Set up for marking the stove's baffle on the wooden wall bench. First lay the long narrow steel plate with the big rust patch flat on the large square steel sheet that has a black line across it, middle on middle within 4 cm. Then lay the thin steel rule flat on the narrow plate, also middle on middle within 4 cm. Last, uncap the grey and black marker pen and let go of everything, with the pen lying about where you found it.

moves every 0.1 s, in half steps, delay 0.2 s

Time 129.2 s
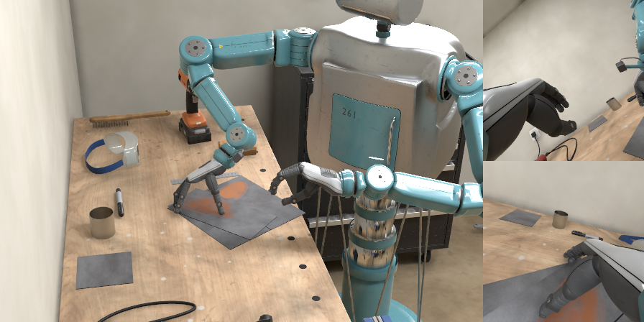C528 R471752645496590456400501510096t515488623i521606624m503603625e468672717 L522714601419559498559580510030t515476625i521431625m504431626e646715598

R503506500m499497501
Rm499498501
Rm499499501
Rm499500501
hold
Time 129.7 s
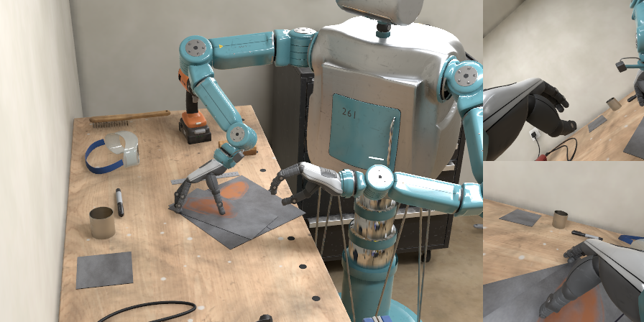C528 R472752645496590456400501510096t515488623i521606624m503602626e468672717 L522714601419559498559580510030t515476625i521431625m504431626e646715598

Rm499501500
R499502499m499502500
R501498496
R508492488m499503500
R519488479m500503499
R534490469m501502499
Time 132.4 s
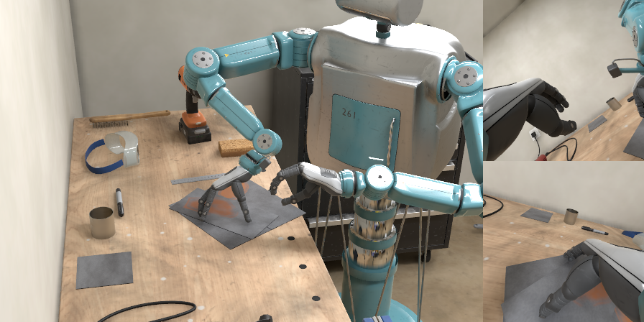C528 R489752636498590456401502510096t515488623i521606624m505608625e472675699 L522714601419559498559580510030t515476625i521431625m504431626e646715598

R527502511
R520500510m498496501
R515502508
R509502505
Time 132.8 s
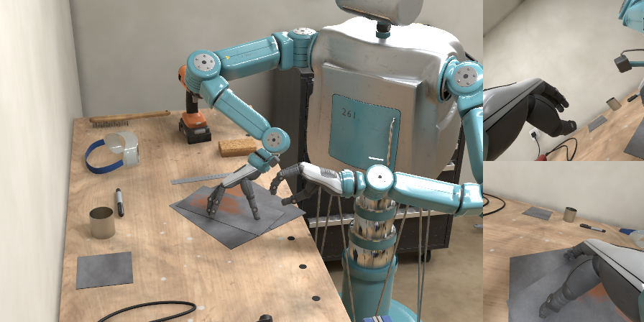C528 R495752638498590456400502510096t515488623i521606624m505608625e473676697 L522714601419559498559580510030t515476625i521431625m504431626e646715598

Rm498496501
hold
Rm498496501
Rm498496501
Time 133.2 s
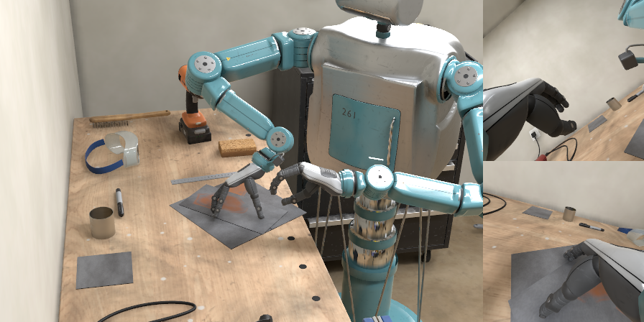C528 R497752639497590456400502510096t515488623i521606624m505607625e474677697 L522714601419559498559580510030t515476625i521431625m504431626e646715598

hold
R500502500m498496500
hold
Rm498496500
hold
R500500500 Lt500502500i500497501m500497500
R500494500 Lt500508500i500492501m500492500
R499486499m499497501 Lt500513500i500487500m500487500
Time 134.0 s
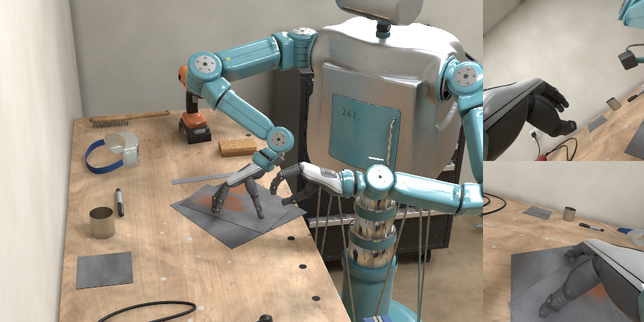C528 R497752639497590456400502510096t515488623i521606624m504606625e474677696 L522714601419559498559580510030t515476625i521431625m504431626e646715598

R494474503500504500500 Lt500517500i500483500m500483500
R492468512500510500500m501501500 L500500503501500499500t500518500i500482500m500482500
R489470525501518499500m501503500 L499504510503500497500t500519500i500482500m500482500
R485476540501526499500 L497506521507502495500t501519498i500486499m500482499
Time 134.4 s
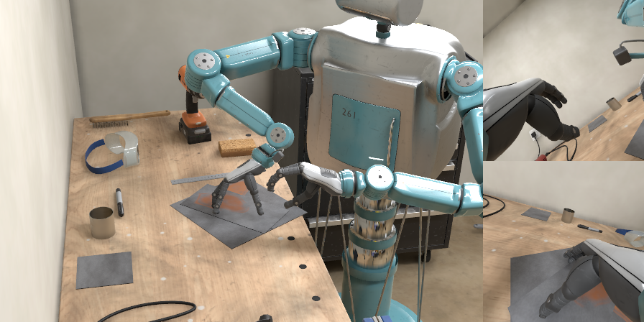C528 R496748640497590456401502512096t515488623i521606624m503603626e473675697 L522714601419559498559580510060t515490625i521415626m504415626e646715598

R482484553503532497500 L492512544515504492500i500489498m500487499
R480492560504536498500 L489518560523504489500i500493498
R479498565504540498500 L487524577529504486500t500503499m500497500
R479498565504540498500e493494520 L485528589533506484500
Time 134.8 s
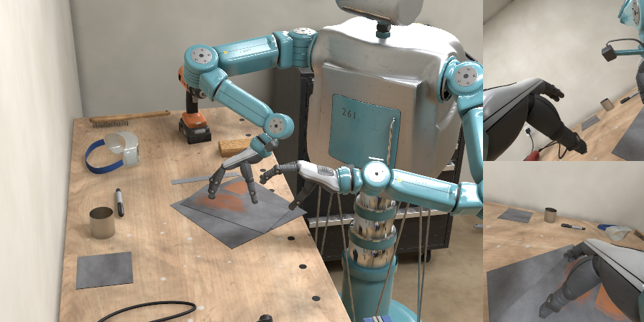C528 R493744649490591459405503531096t515488623i521606624m503606626e471673701 L521716608422563504562577515096t515510623i521397625m504395625e645715598

R478496563504540498500e492480517 L484528593535508483500i500499500
R478494563504538498500 L484528593535506483500
R479496565504538498500e493494532 L484528593535506483500e460524529
R479498565504540498500e493486532 L485530594535506483500e461524532
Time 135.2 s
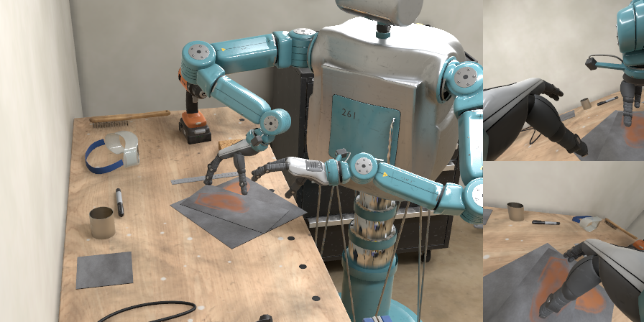C528 R488743663480592465418503557096t515488623i521606624m503606626e470672706 L518722627430568523572563529096t515512623i521394624m504394625e638720601

R478496563504540498500e493488534 L485530591535508483500
R479496562504538498500e492494541 L485532591535508483500
R478496563504538498500e493500550 L482530592533506484500
R478496563504538498500e494500551 L484532593533506484500
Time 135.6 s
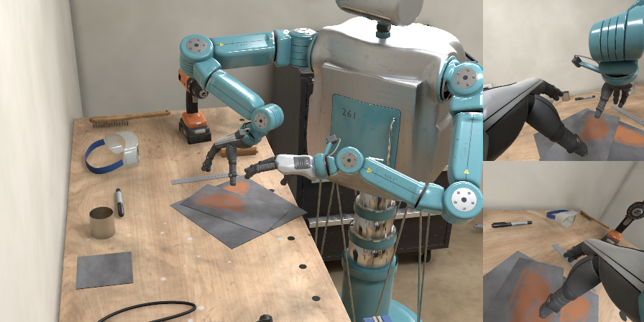C528 R483742677473593475437503578096t515488623i521606624m503606626e468670713 L515728647440567544580545540096t515512623i521394624m504394625e630725608

R479496562504538498500e496496553 L484534583532506486500
R480496558504536498500e498500552 L485538570528506487500
R483498546501530499500e501498544 L486542549521504489500
R488500535501522499500e502504534 L487546529512502492500
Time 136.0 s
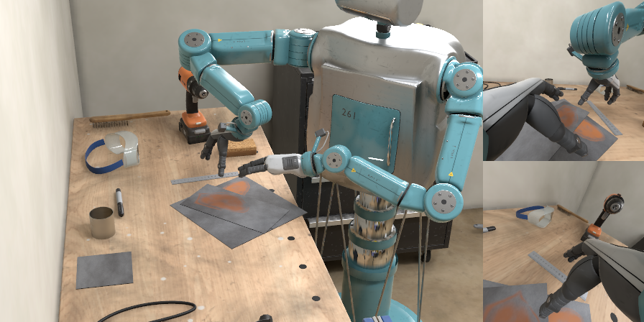C528 R478741690468594485461501592096t515488623i521606624m503606626e467670724 L512735666450561562586526545096t515512623i521394624m504394625e622731618

R493498520503514500500e500502521 L491540510
R496498510e500502508 L494532500503500500500
Re499500504 L497518497
R500500500500500500500 L499508499
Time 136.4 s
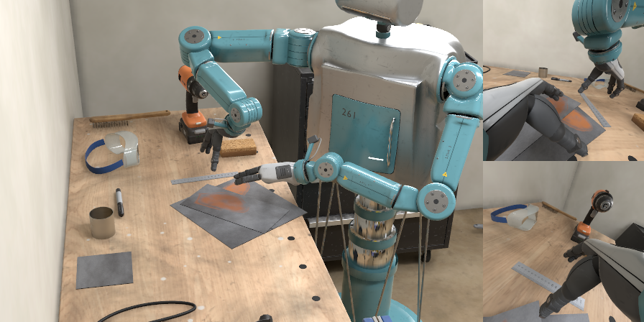C528 R476741697467594491474500597096t515488623i521606624m503606626e467670732 L509744672453558567587518545096t515512623i521394624m504394625e620734623

L499502499
hold
hold
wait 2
L495504506
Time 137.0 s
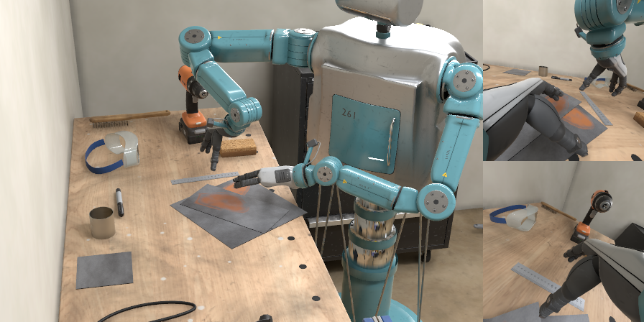C528 R476741697467594491474500597096t515488623i521606624m503606626e467670732 L509745672453557567587518545096t515512623i521394624m504394625e620734624

L488512511
L484520515
L485526514
L489522509
L494516503
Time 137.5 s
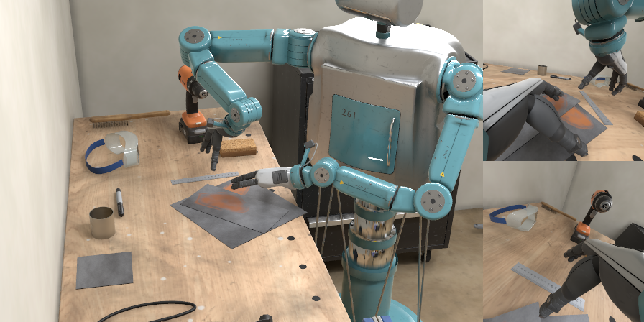C528 R476741697467594491474500597096t515488623i521606624m503606626e467670732 L507748674453557567587518545096t515512623i521394624m504394625e618734626

L499508501
L500504500
hold
hold
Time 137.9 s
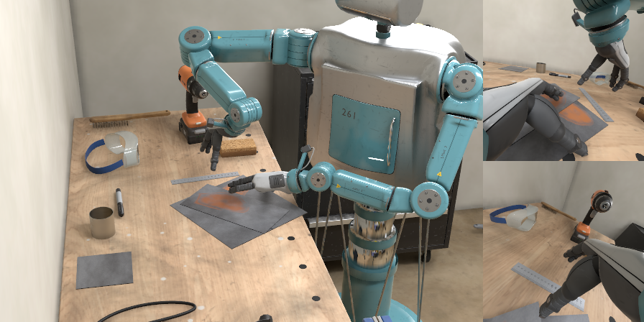C528 R476741697467594491474500597096t515488623i521606624m503606626e467670732 L506751675453557567587518545096t515512623i521394624m504394625e617735628

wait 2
L500502500
L499504499
L496506499
L489504498
L480504495
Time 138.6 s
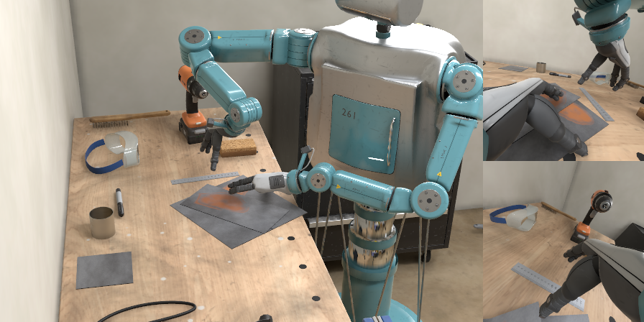C528 R476741697467594491474500597096t515488623i521606624m503606626e467670732 L505752675453557567587518545096t515512623i521394624m504394625e617735628

L473504492
L468504490t498499500
L466504490
L463502488t496494502
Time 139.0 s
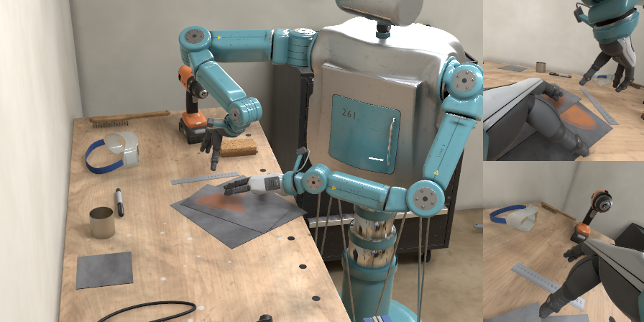C528 R476741697467594491474500597096t515488623i521606624m503606626e467670732 L502752674453557568587518545096t517513623i521394624m504394625e614734628

R497502500 L458502484t494491503
L457502482t493489503
L461502484t493484505
L467504486t492483505
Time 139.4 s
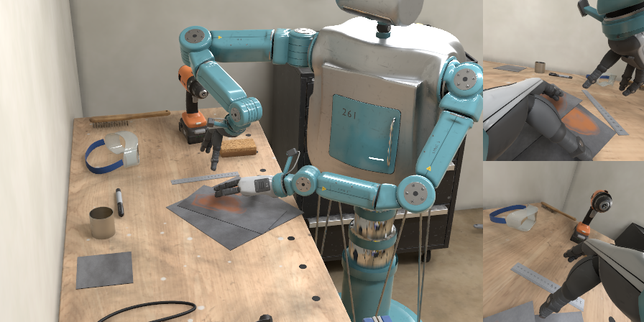C528 R476741697467594491474500597096t515488623i521606624m503606626e467670732 L495753672454557568588517545096t519523619i521394624m504394625e607730627

L474504487t492481505
L482504490t491480505
Lt490481504
Lt490481504
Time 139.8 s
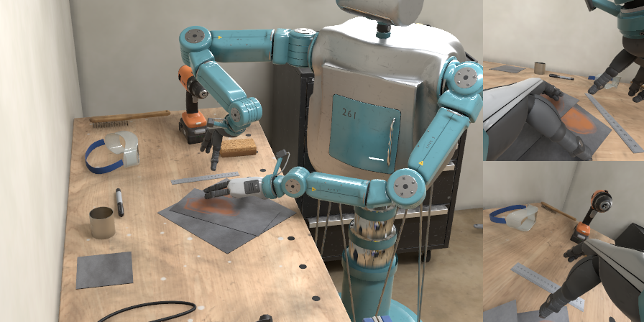C528 R476741697467594491474500597096t515488623i521606624m503606626e467670732 L488753670454557568588517545096t519518621i521394624m504394625e601726627

Lt490482504
L495504493t489483503
Lt489485502
hold
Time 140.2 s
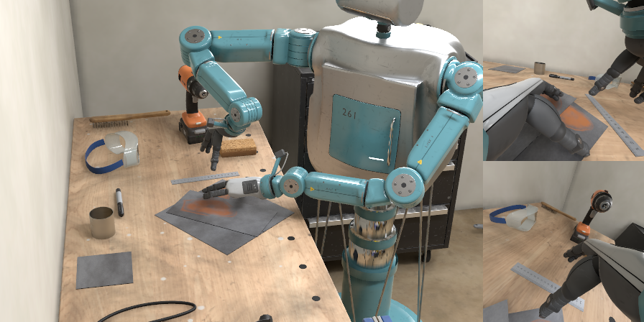C528 R476741697467594491474500597096t515488623i521606624m503606626e467670732 L488753670454557568588517545096t518513623i521394624m504394625e600726627

Lt489489501
Lt490491501
Lt490493500
Lt490495499
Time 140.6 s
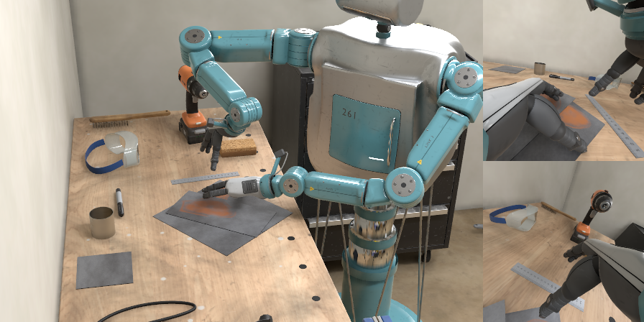C528 R476741697467594491474500597096t515488623i521606624m503606626e467670732 L488752670454557568588517545096t516508624i521394624m504394625e600726627

Lt490496499
Lt490498499
Lt490499498
hold
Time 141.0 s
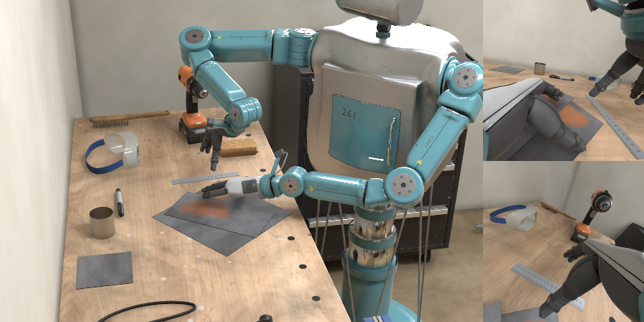C528 R476741697467594491474500597096t515488623i521606624m503606626e467670732 L487752670454557568587517545096t515507624i521394624m504394625e600725627

Ri499500500m501494500 Lt491498499
Ri497500500m500469494 Lt489498499
Ri495500500m501445474 Lt492498499
Ri495500500m502448456
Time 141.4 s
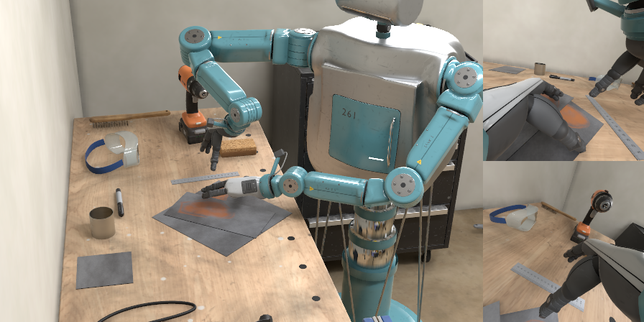C528 R476741697467594491474500597096t515488623i521606624m504602626e467670732 L487752670453557568587517546096t515508623i521394624m504394625e600726627

Rm504469459 Lt491498499
Lt495499499
Rm500497491
Rm500499494 Lt500500499
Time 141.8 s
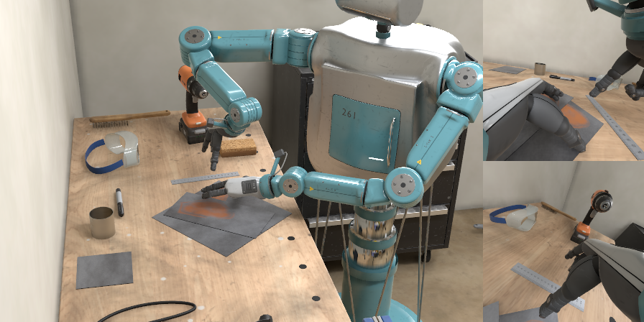C528 R476741697467594491474500597072t515488623i515605624m506545583e467670732 L487752670453557568587517546096t515507623i521394624m504394625e600726627

Lt499501499
Lt500501499
Lt497500500
Lt496500500
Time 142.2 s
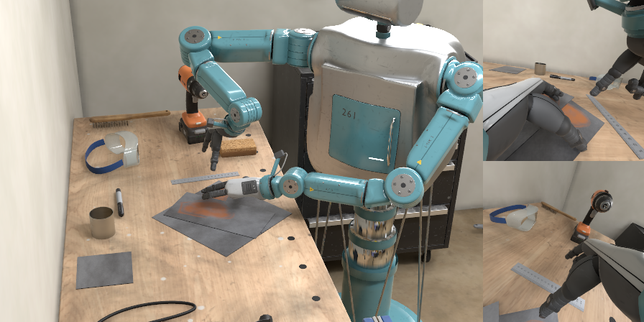C528 R476741697467594491474500597072t515488623i515605624m506543575e467670732 L487753670453557568587518545096t518508623i521394624m504394625e600726627

Lt494499500
Rt500501500i500495501
R499506499t500506502i500488502 L500498500t495500499
R496514499t500511501i500484498 L503490500t496500499
R494524497t500514500i500486494 L507474498497500500500e505494483
R491534498t500512498i500488488 L514458494496498502500t500499500e507488471
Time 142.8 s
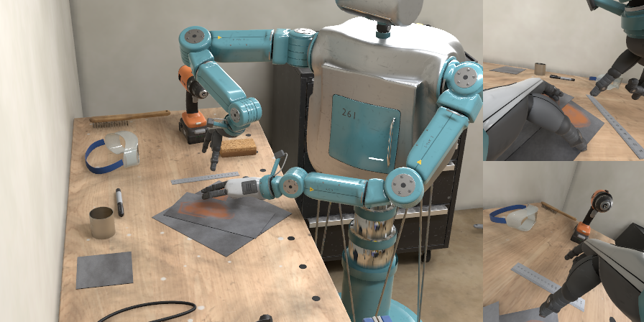C528 R476741697467594491474500597068t515489623i515600625m506543575e467671732 L487752670453557568587518545096t517507623i521394624m504394625e600726627

R491538498t500509494i501488485 L525450482490496502500t500503501e516486461
R491534498t500510488i501489489 L537448468483496501500t504505501
R494524497t500511485i500497494 L550450451476494500500
R497512497t500511487i500498498 L562454434470490500500t500502500
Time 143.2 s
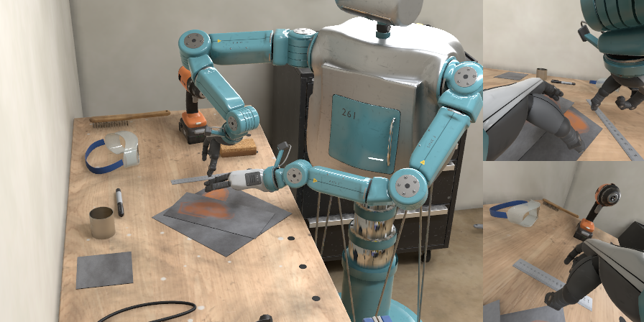C528 R474748697467594491474500597042t515505622i516581614m506543575e467673731 L490745668452560564587520546096t514508622i521394624m504394625e602724622

Rt500504499i501495498m500500499 L570458426466488502500e558488445
Rt499496504i500499500m500500499 L571460424465488500500t498500500e560486449
Rt500501498i500499500m500501500 L570462426465490500500e559486456
Rt501502495m500500501 L570462426465490500500e560482457
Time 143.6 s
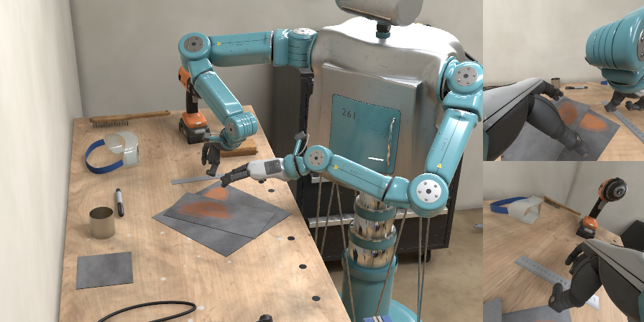C528 R473751696467594491474500597027t516517608i516575607m506543574e467674730 L502736654448571547583530547096t516512623i521394624m504394625e613722611

Rt501503495 L563466430467490500500e555478460
Rt500502498 L554472441473490500500e546476466
Rt500505499i501496499m500500499 L537480458479494500500
Rt500501500i500501500 L523488475487496499500
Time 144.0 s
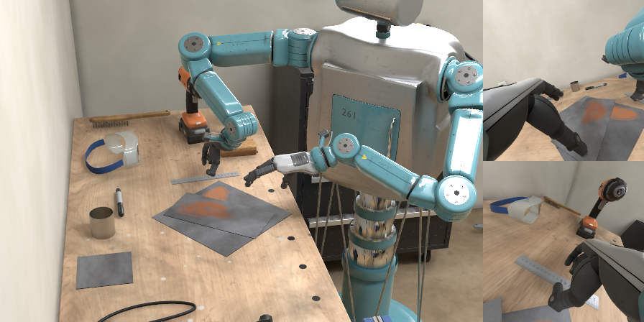C528 R473751696467594491474500597026t516518607i516574607m506544575e467674730 L517728638445580524579542544096t515512623i521394624m504394625e625719602

Rt500501500i500501500 L512494487494498500500
hold
hold
Rm500500501
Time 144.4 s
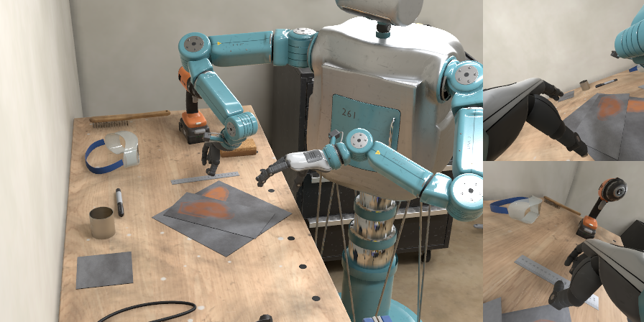C528 R473751696467594491474500597024t516520606i517573607m506544574e467674730 L523725631444582514578546543096t515512623i521394624m504394625e630716599

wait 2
R499510501
R497520500
R496530499
R496534499
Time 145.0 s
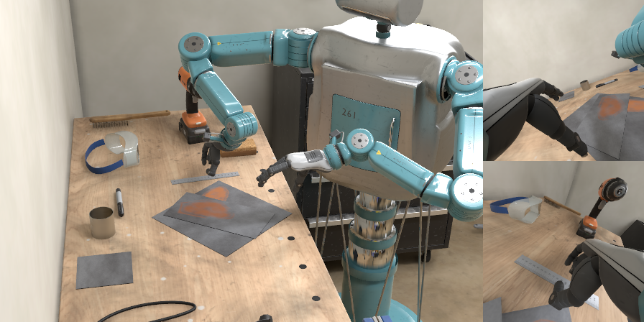C528 R473752697467594491474500597024t516520606i517574607m506544575e467674729 L523725631444581514578546543096t515512623i521394624m504394625e631716599

R497528500
R499518499
R500508500
hold
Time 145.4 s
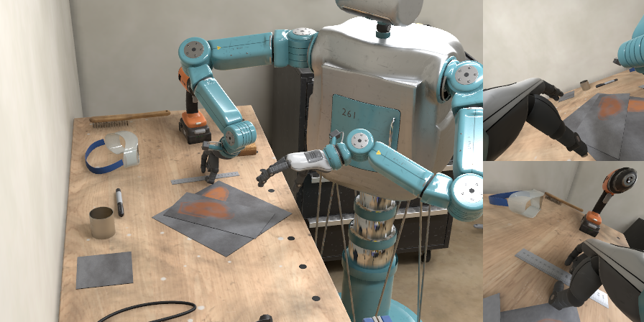C528 R472758696467594491474500597024t516520606i517574607m506544575e467677728 L523725631444582514578546543096t515512623i521394624m504394625e631716599

hold
Rt500499501
Ri499500501
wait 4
Rt500504501i500495501
Rt500504500
R500502500
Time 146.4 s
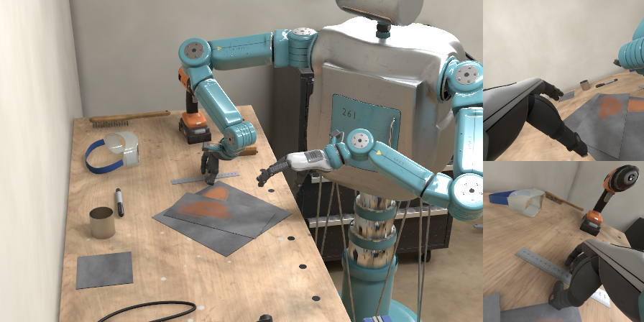C528 R472758696467594491474500597024t516520606i517573607m506544575e467677728 L523725631444581514578546543096t515512623i521394624m504394625e631716599

Rt500504500i500495500
R500504500i500495500
Rt500503500i500495500
Rt500503500i500495500
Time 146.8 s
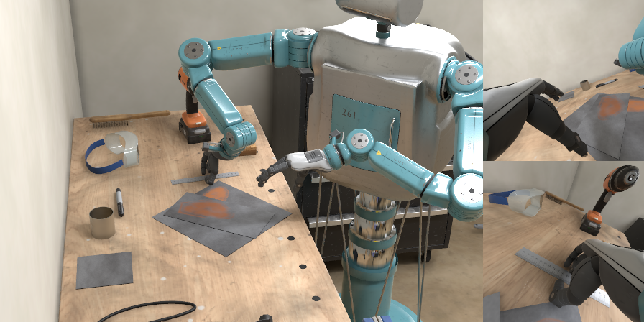C528 R472758696467594491474500597018t517523606i517568608m506544575e467677728 L523725631444582514578546543096t515512623i521394624m504394625e631716599

Rt500503500i500495500
Rt500504500i500495500
Rt500501500i500499500
Rt500502499i501498499m500500499
